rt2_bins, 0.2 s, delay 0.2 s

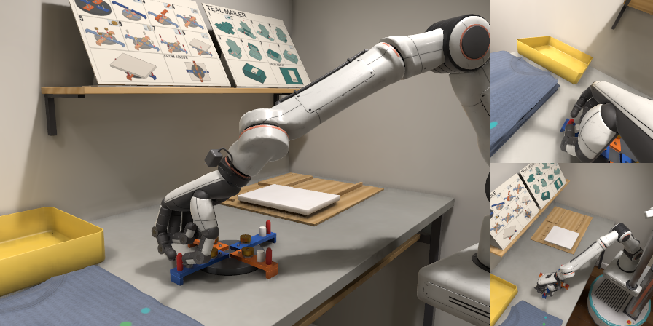R 379 664 37, -9 24 -97, 94 34 0, 9, tips 25 46 154, 25 87 156, 9 64 99, -14 57 88, -30 56 80. Base. Camera -278 972 358, 81 -56 -18, -57 -82 0

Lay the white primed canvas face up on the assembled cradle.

0 128 128 140 128 128 128 240 128 128 128 128 128 128 128 128 128 128 129 129 128 128 128 128 128 128
